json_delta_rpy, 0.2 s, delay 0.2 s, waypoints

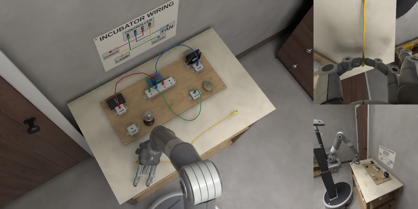R 454 -24 49, 4 41 -91, -84 51 19, 4, tips 0 -21 158, 30 95 176, 0 6 161, -30 95 176. Base. Camera 225 46 1453, 28 -20 -94, -60 -80 0

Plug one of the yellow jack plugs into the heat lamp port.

{"arm": {"position": {"x": -0.4, "y": -0.1, "z": -35.4}, "rotation": {"roll": -1.1, "pitch": 0.3, "yaw": 0.1}, "grip": 0.00, "thumb": {"thumb_x": 0.0, "thumb_y": 8.4, "thumb_z": -4.5}, "index": {"index_x": 0.0, "index_y": 0.1, "index_z": -0.1}, "middle": {"middle_x": 0.0, "middle_y": -11.6, "middle_z": -7.1}, "ring": {"ring_x": 0.0, "ring_y": 0.3, "ring_z": -0.8}}, "base": {"forward": 0.9, "left": 0.0, "turn_left": 0.0}}
